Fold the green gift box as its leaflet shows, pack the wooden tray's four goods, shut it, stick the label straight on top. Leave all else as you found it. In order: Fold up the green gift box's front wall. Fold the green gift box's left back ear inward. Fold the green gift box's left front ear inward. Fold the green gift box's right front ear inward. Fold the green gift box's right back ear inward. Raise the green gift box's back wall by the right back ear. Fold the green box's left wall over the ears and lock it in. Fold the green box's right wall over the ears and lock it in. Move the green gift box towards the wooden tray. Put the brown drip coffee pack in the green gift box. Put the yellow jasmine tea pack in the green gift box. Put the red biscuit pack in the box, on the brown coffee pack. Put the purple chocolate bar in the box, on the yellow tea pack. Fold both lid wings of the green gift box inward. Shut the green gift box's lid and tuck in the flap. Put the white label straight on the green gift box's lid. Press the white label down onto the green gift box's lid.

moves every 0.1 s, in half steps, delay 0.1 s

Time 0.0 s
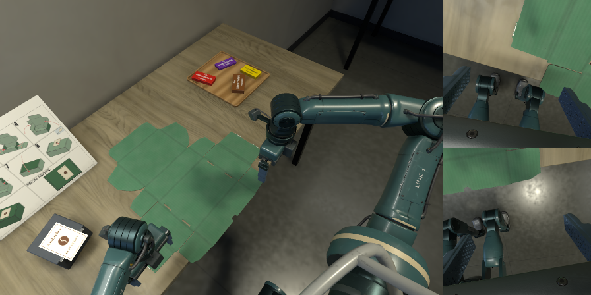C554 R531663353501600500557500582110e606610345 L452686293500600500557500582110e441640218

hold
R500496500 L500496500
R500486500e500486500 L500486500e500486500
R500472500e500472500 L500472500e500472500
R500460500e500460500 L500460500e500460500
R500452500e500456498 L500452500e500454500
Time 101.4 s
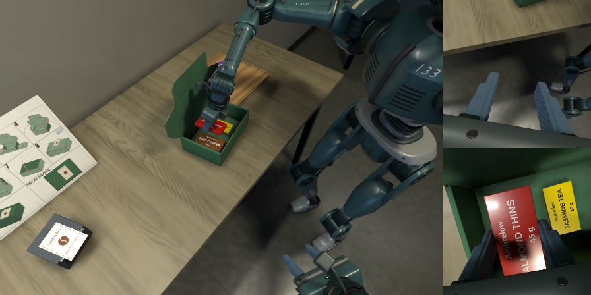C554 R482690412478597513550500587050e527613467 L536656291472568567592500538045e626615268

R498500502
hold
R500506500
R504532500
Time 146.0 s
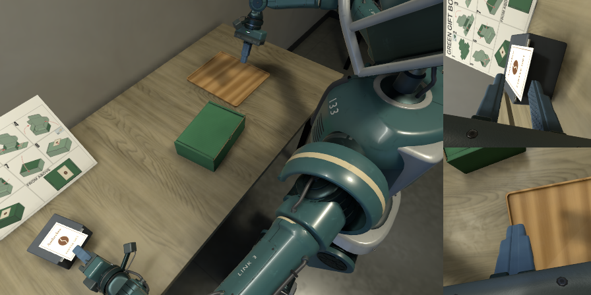C554 R517671478478593470420500561000e600610473 L397694303419523554522597492031e488624250

L467510512502498502495
L471506510
L479504509
L488502503
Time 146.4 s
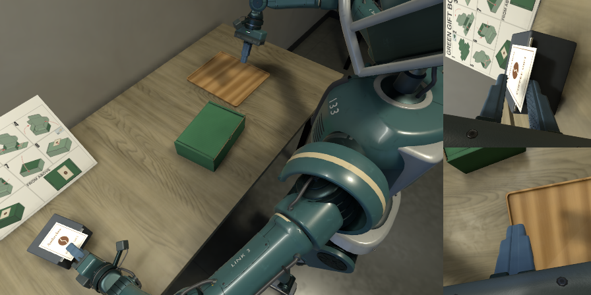C554 R518671478477593470420500561000e600610473 L390696305418520554520598493026e484629256

hold
hold
L500500500500500500489
hold
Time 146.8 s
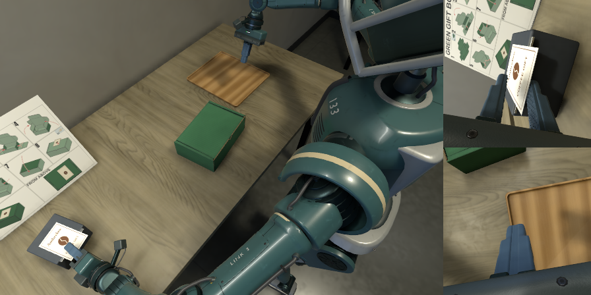C554 R518671478477593470420500561000e600610473 L389696305418521554520598493026e483630257

hold
hold
L502500500500500500486
hold
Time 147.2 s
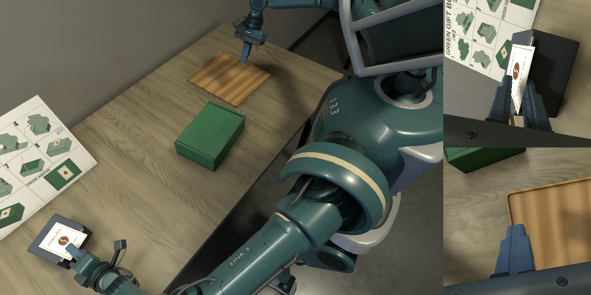C554 R518671478477593470420500561000e600610473 L389696305418521554520598493010e483630257

hold
hold
hold
hold
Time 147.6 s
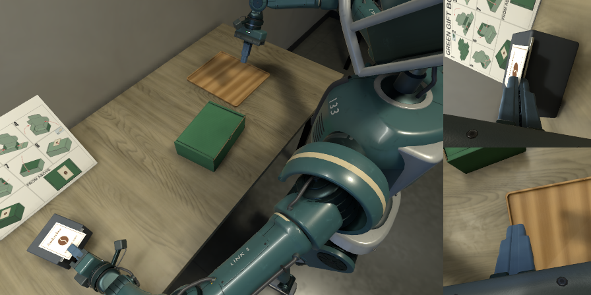C554 R518671478477593470420500561000e600610473 L389696305418521554520598493000e484630257

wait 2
L504486498
L510474495
L518464493
L518456493
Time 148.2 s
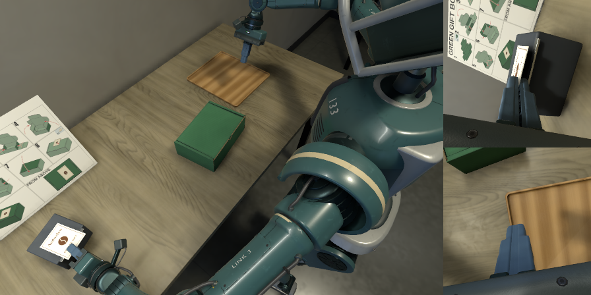C554 R518671478477593470420500561000e600610473 L391693305418521554520598493000e485628255

L518450493
L520446493
L524440494
L530440498500502502500
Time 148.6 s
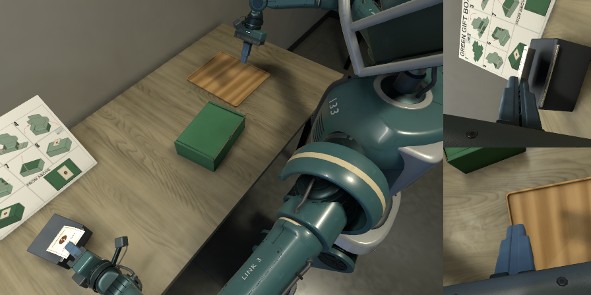C554 R518671478477593470420500561000e600610473 L395682303418521554520598493000e490622248

L549464513500508500500
L570488535500514500500
L585506550500518500500
L589510554500518500500
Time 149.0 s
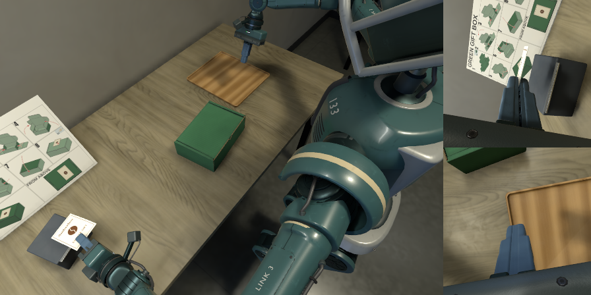C554 R518671478477593470420500561000e600610473 L407675307422521559519598491000e497616242

L591512556500518500500
L591512556500518500500
L591512556500520500500
L591512554500520500500
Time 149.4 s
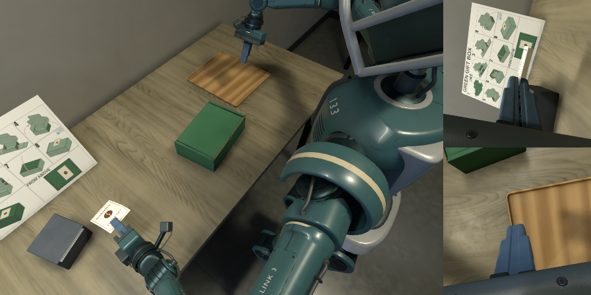C554 R518671478477593470420500561000e600610473 L426678319430521568518598489000e499613240

L591512556500518500500
L591512556500518500500
L591512556500520500500
L591512554500520500500
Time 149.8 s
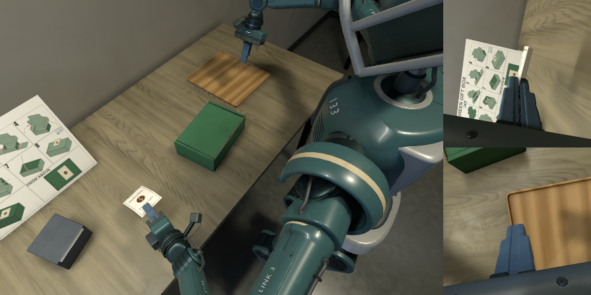C554 R518671478477593470420500561000e600610473 L445680330439521577516598487000e499613240

L591512554500518500500
L591512556500518500500
L589512556500520500500
L585510551500518500500
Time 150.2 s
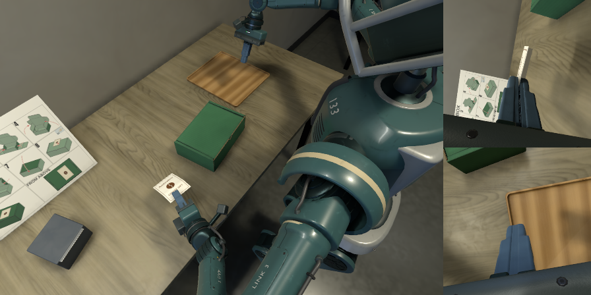C554 R518671478477593470420500561000e600610473 L464682342450521584514598484000e497616242

L554506532500512500500
L519502511
hold
hold
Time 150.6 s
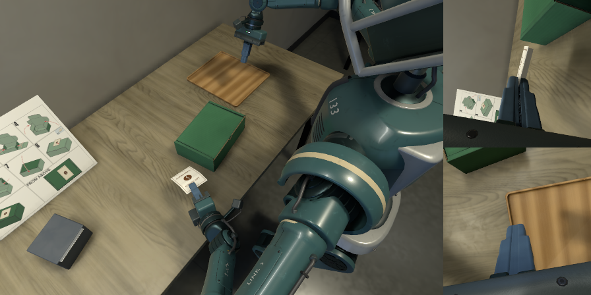C554 R518671478477593470420500561000e600610473 L473683347456521587513598483000e494620244

B500499501
B500496511
B501492526
B501489536
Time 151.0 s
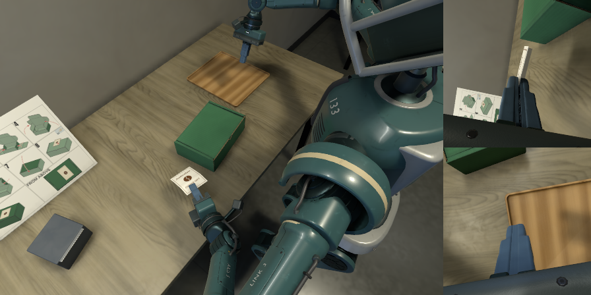C554 R515671477478593469419500559000e599610474 L474683345454521587513598484000e496620244

B501490534
B500494520
hold
hold
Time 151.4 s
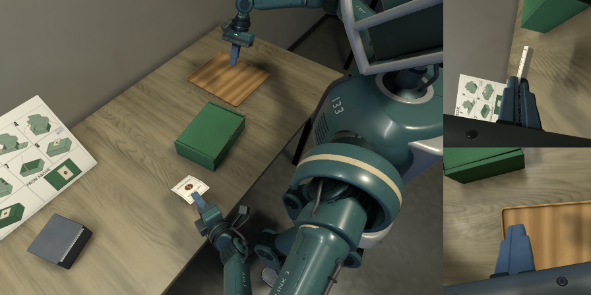C554 R507671474481593468415500552000e589610477 L476683339448521583515598485000e507620239

R485508459 L502486538514496507500 B500500500
R467518418 L503472578527492512500
R458522397500498500500e465504490 L508472601525494510500
R460520401e461500487 L514480601516496505500
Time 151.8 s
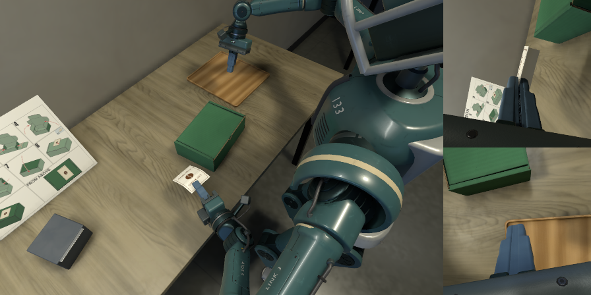C554 R502673464481593468415500552000e587611477 L476680350444508583510599497000e503626243

R471516420500498502500e467500488 L520480601508496503500
R479512447e475500490 L522482602504494502500
R490506473 L522482602502492500500
L522480602498488498500
